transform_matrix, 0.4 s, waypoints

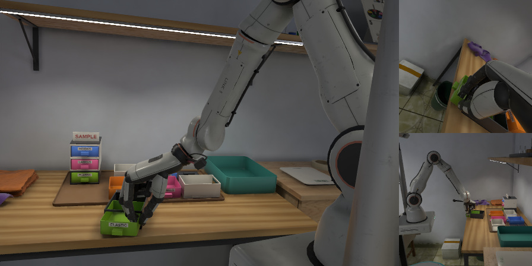R 513 267 45, 6 12 -99, 33 94 13, 0, tips 22 58 176, 33 77 178, 9 76 178, -14 53 86, -32 60 73. Base. Camera -259 461 421, 90 -41 -17, -40 -91 7
matrix: -0.943 0.326 0.062 0.513 0.331 0.936 0.119 0.267 -0.019 0.132 -0.991 0.045; gripper: 0.000; thumb: 0.022 0.058 0.176; index: 0.033 0.077 0.178; middle: 0.009 0.076 0.178; ring: -0.014 0.053 0.086; little: -0.032 0.060 0.073
base: 0.000 0.000 0.000

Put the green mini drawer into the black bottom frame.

matrix: -0.943 0.326 0.061 0.512 0.331 0.936 0.119 0.267 -0.019 0.132 -0.991 0.044; gripper: 0.004; thumb: 0.022 0.055 0.177; index: 0.033 0.080 0.178; middle: 0.009 0.079 0.178; ring: -0.014 0.054 0.085; little: -0.031 0.060 0.072
